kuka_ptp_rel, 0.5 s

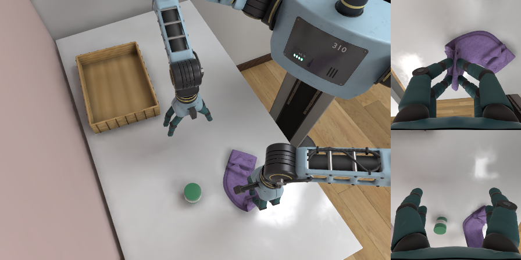R joints 120 53 -123 115 -77 75 82, 433 -216 130, 0 1 -100, -89 46 1, 112, tips 19 -66 131, 19 66 131, -19 66 131, -19 -66 131. L joints 112 24 -118 94 109 -71 118, 481 83 117, 1 0 -100, -55 -83 -1, 3, tips 19 7 131, 19 -12 131, -19 -11 132, -19 9 132. Torso joints 635. Base. Camera 764 81 886, -37 -30 -88, -63 78 0

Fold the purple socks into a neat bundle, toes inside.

R: PTP_REL {A1 -0.15, A2 0.09, A3 0.23, A4 0.08, A5 -0.09, A6 0.11, A7 0.09}
L: PTP_REL {A1 -0.17, A2 -0.02, A3 0.23, A4 -0.33, A5 0.24, A6 -0.26, A7 -0.66}
L: GRIP(0.0)
